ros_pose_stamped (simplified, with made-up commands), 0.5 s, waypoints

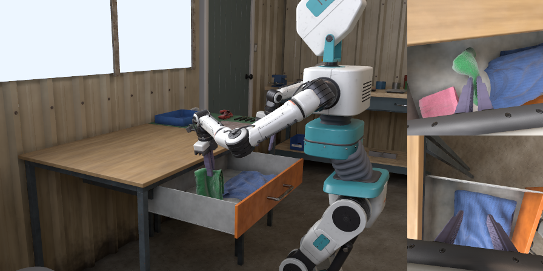R 437 -220 814, 18 -1 -98, -98 -1 -18, 60. L 507 182 770, 0 -26 -96, 0 -96 26, 9. Base. Camera -344 1608 1303, 52 -83 -22, -85 -53 0
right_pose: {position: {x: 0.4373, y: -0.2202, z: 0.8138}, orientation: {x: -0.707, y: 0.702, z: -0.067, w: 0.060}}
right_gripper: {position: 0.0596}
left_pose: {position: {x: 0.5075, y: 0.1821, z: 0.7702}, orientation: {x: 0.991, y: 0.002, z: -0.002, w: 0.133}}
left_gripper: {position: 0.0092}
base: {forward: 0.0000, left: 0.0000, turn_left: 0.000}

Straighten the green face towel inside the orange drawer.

right_pose: {position: {x: 0.4373, y: -0.2205, z: 0.8137}, orientation: {x: -0.707, y: 0.702, z: -0.067, w: 0.060}}
left_pose: {position: {x: 0.5073, y: 0.1760, z: 0.7745}, orientation: {x: 0.990, y: 0.001, z: -0.001, w: 0.138}}
left_gripper: {position: 0.0057}
base: {forward: -0.0002, left: 0.0000, turn_left: 0.000}
